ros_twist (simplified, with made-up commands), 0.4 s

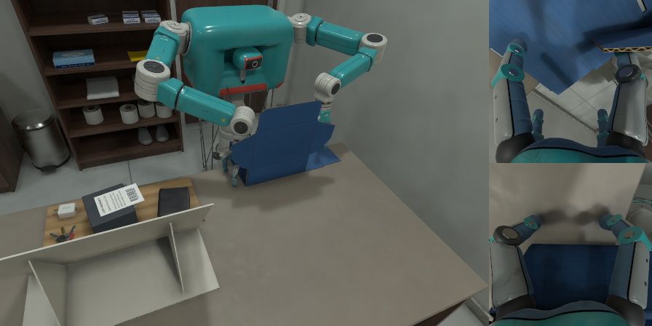R 504 -169 833, 0 3 -100, -72 69 2, 96, tips 0 -55 123, 54 0 123, 0 54 123, -53 0 123. L 426 172 863, 0 0 -100, 0 -100 0, 126, tips 0 72 123, 73 0 123, 0 -73 123, -73 0 123. Base. Camera 1187 -490 1531, -68 33 -65, 39 92 6

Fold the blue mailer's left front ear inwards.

right_twist: {linear: {x: 0.000, y: 0.000, z: 0.000}, angular: {x: 0.00, y: 0.00, z: 0.00}}
right_gripper: {position: 0.081}
right_thumb: {thumb_x: 0.000, thumb_y: 0.000, thumb_z: 0.000}
right_index: {index_x: 0.000, index_y: 0.000, index_z: 0.000}
right_middle: {middle_x: 0.000, middle_y: 0.000, middle_z: 0.000}
right_ring: {ring_x: 0.000, ring_y: 0.000, ring_z: 0.000}
left_twist: {linear: {x: 0.011, y: -0.148, z: -0.005}, angular: {x: 0.00, y: 0.00, z: 0.00}}
left_gripper: {position: 0.126}
left_thumb: {thumb_x: 0.000, thumb_y: 0.000, thumb_z: 0.000}
left_index: {index_x: 0.000, index_y: 0.000, index_z: 0.000}
left_middle: {middle_x: 0.000, middle_y: 0.000, middle_z: 0.000}
left_ring: {ring_x: 0.000, ring_y: 0.000, ring_z: 0.000}
cmd_vel: {linear: {x: 0.000, y: 0.000}, angular: {z: 0.000}}
